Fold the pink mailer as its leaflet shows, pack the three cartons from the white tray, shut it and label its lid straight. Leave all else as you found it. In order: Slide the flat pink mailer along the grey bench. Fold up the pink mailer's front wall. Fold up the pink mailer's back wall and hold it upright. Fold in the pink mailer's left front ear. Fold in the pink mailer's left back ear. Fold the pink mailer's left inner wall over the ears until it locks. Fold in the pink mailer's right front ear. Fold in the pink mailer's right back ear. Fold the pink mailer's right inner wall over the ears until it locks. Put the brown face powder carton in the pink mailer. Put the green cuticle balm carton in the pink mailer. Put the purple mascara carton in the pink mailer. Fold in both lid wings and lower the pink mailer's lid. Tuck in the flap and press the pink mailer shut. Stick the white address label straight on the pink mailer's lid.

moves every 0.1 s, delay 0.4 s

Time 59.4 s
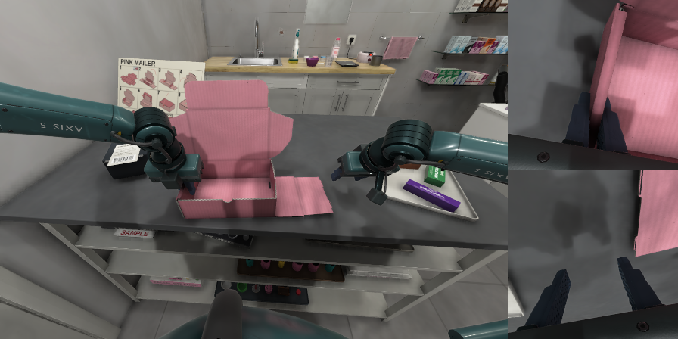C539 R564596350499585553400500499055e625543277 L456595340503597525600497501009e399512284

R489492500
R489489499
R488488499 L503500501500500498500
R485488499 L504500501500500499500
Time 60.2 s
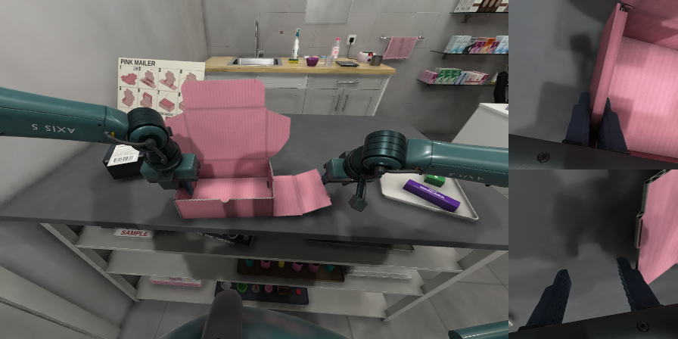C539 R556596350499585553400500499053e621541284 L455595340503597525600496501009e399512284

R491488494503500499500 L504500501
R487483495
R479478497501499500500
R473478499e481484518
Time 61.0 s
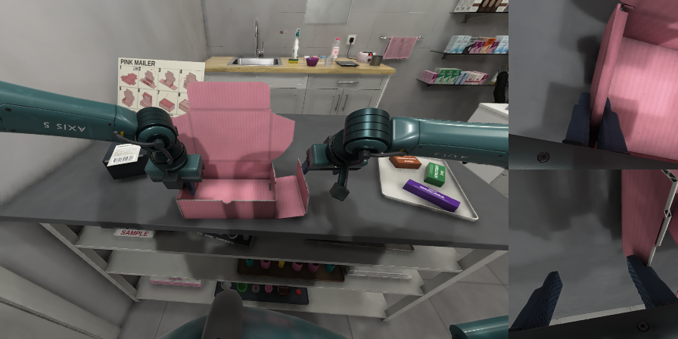C539 R541583348499583556400500499075e612535294 L456595340500597526600500500009e401511285

R466500498
R468505499
R471508499
R482506499
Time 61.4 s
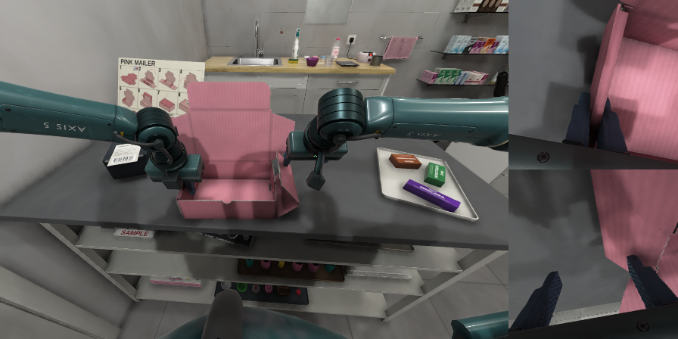C539 R527577348499583556400500499075e600530304 L456595340500597526600500500009e401511285

hold
R500501500
hold
R500502500
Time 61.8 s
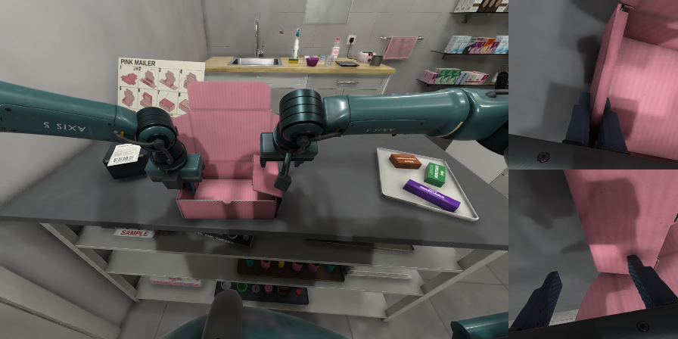C539 R514579348499583556400500499075e589530310 L456595340500597525600500500009e401511285

R498508500
R497515500502500500500
R496519500
R495518500502500500478
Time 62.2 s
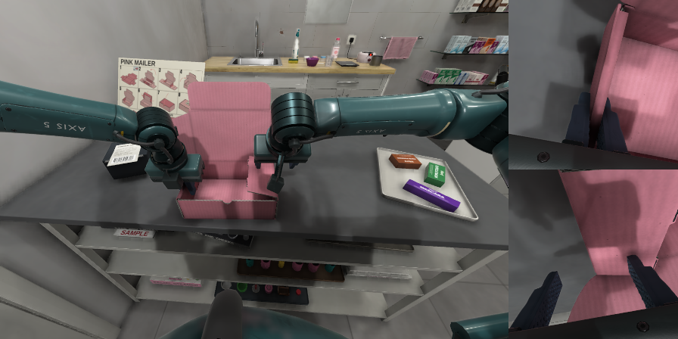C539 R514579348499583556400500499075e589530310 L456595340500597525600500500009e401511285

R494512500
R494507500501499499500
R494503500501500499500
R495503500501500500493
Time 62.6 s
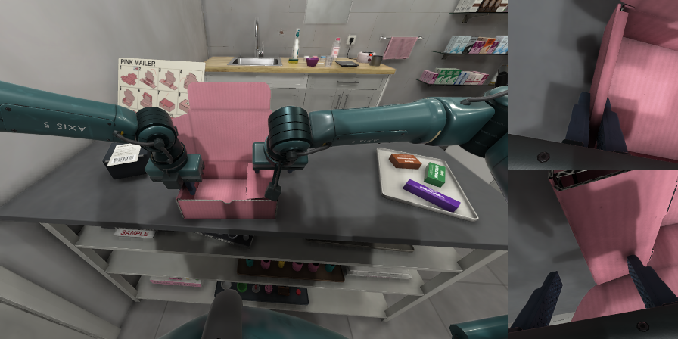C539 R512585348499581558400500499075e587534312 L456595340500597525600500500009e401511285

R498506500502500500500
R501511500502500500490
R503513501503500500500
R503512501504500500500
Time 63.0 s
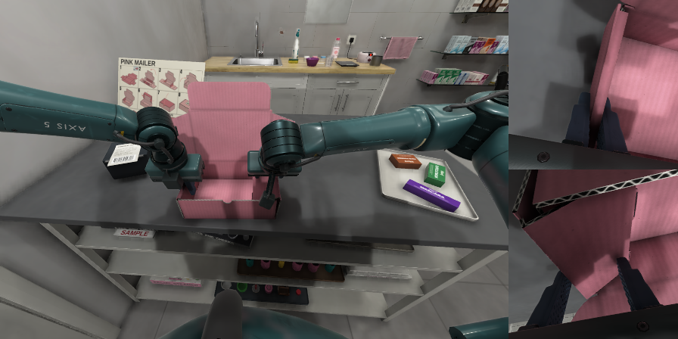C539 R510588348499580560400500499050e584534313 L456595340500597525600500500009e401511285

R502507500
R501503500
hold
hold
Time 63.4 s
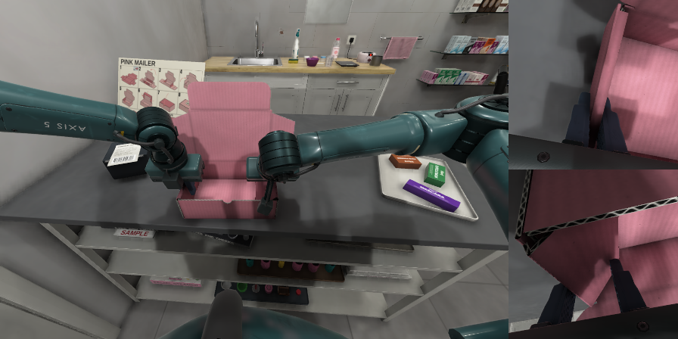C539 R510592348499577563400500499038e585537313 L456595340500597525600500500009e401511285

R503502500500500494497
R505504500500500488500
R506504501500500486500
R506504501500500487478
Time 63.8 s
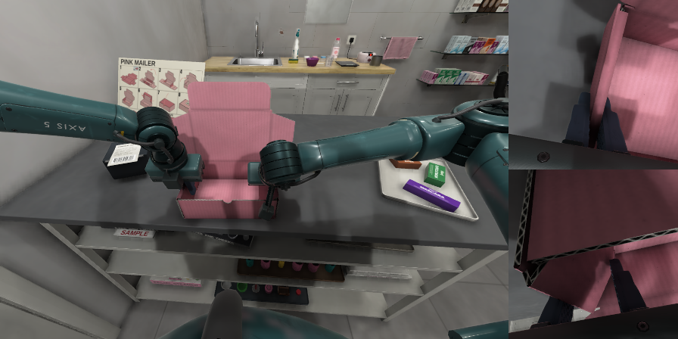C539 R510593348499577564400500499038e585537313 L456595340500597525600500500009e401511285

R505503501500500494500
R504502501500501501500
R503503500500501504500
R502503500500501505500
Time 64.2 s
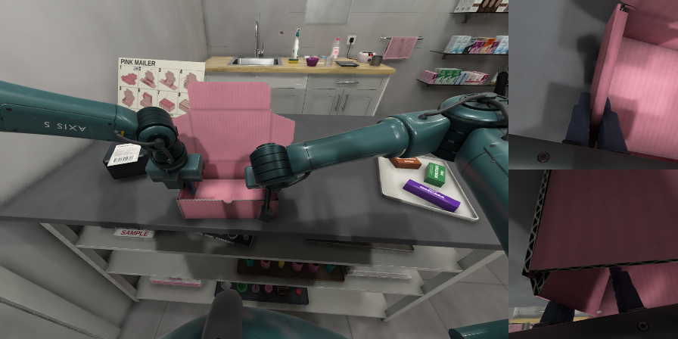C539 R512594348512575565402518498030e579536315 L457595340500597525600500500009e401511285

R503503500500501505500 L500499500
R503503500500500504500
hold
hold
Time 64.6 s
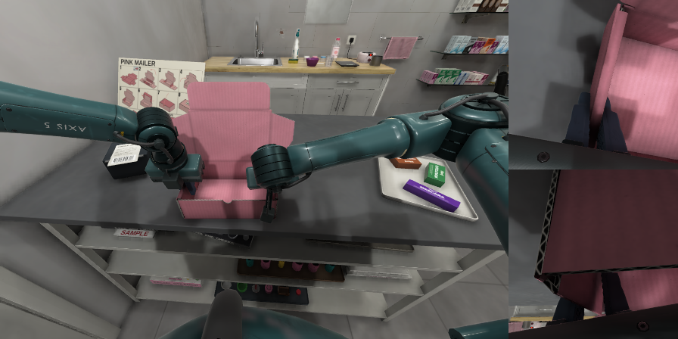C539 R513594348509576565401513499017e582536314 L456595340500597525600500500009e401511285

R502502501499501500493
R502502501499501500493
R502502500500501499494
R502501500500501499494
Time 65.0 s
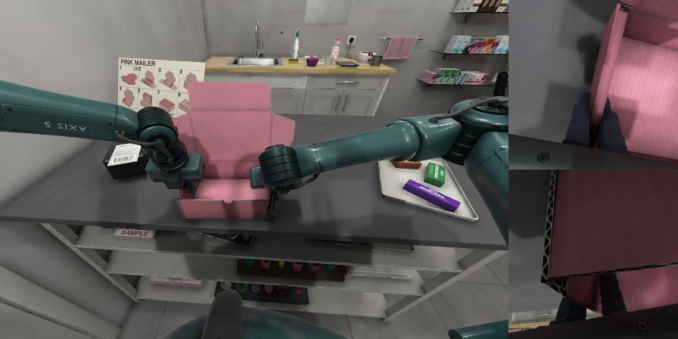C539 R513595348505576565400508498015e584537314 L457594340500597525600500500009e401511285

R502501500500500499495
R502501501500501498495
hold
hold
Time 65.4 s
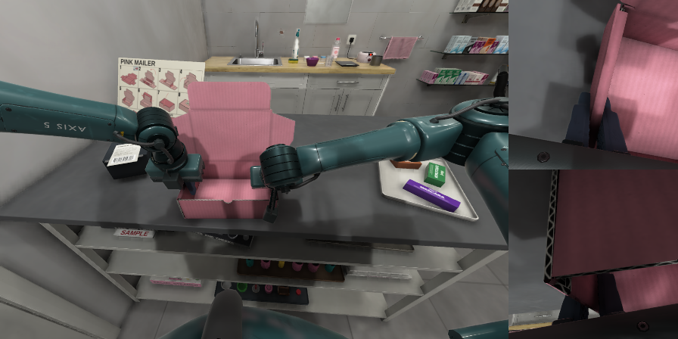C539 R514595348504576564400507498011e585537313 L456595340500597525600500500009e401511285

R502501500
hold
hold
R502505500500501498506
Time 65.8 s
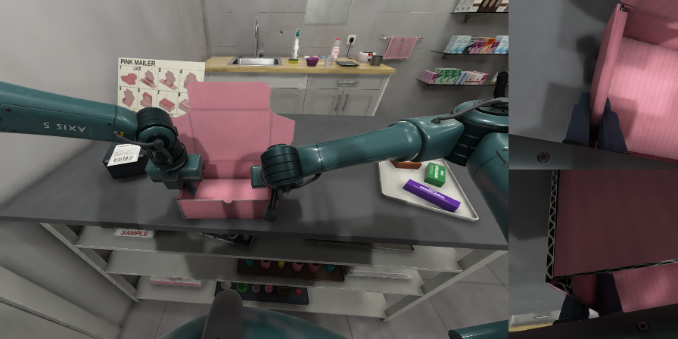C539 R514595348504576564400507498010e585537313 L456595340500597526600500500009e401511285

R502508500
R502512500
R502515500500501498506
R502517500499500497506
R502517500
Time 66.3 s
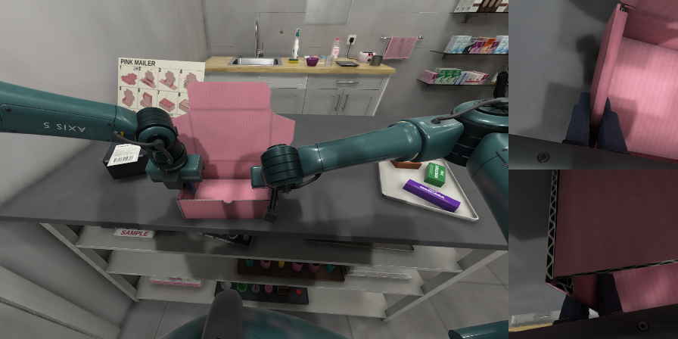C539 R513595348504576565400506498011e585538313 L456595340500597525600500500009e401511285

hold
hold
R502514501
R502514501500500499500
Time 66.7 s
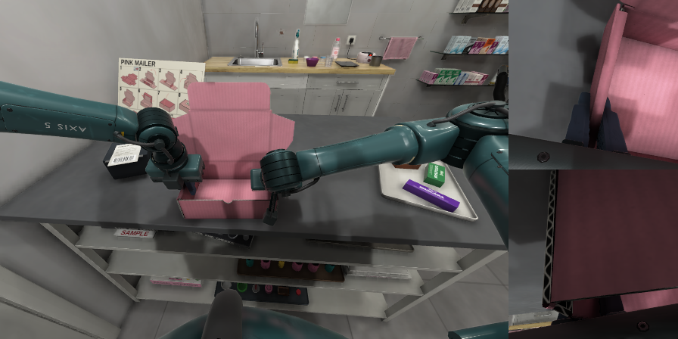C539 R513597348504576565400507498012e584539314 L456595340500597525600500501009e401511285

hold
R502513501500500498510
R502515501500500497508
R502515501501500496500
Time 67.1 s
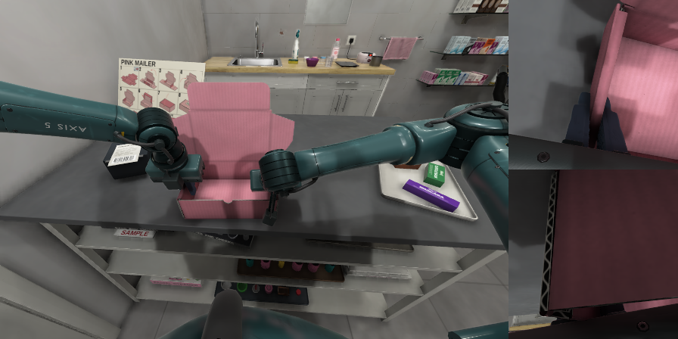C539 R514597348505576564400508499013e584539314 L456595340500597525600500501009e401511285

R501516502502500495500
R501517502502500495500
hold
hold
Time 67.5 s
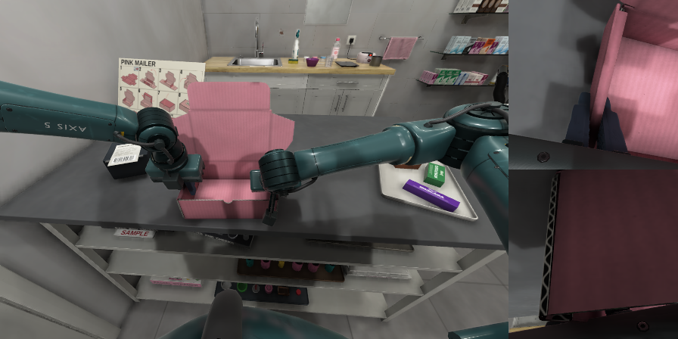C539 R514598348506577563400509499020e583539314 L456595340500597525600500501009e401511285

hold
R500517503
hold
R500518503
